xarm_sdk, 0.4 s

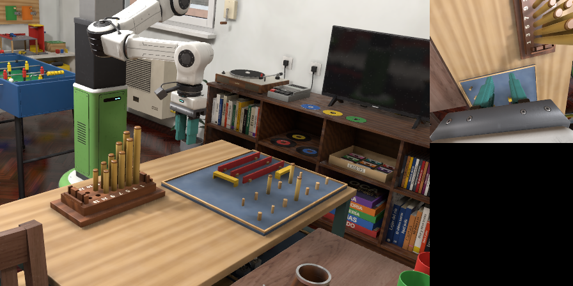R 758 -325 225, 0 -1 -100, -100 5 0, 34. Base. Camera 1621 -1225 658, -61 72 -33, 74 66 8
arm.set_servo_cartesian([758.0, -325.4, 224.5, 180.0, -0.5, -92.6])
arm.set_gripper_position(304)
base.move(0.0, 0.0, 0.0)

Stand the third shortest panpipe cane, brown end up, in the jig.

arm.set_servo_cartesian([816.3, -242.0, 214.7, 179.9, -0.4, -85.5])
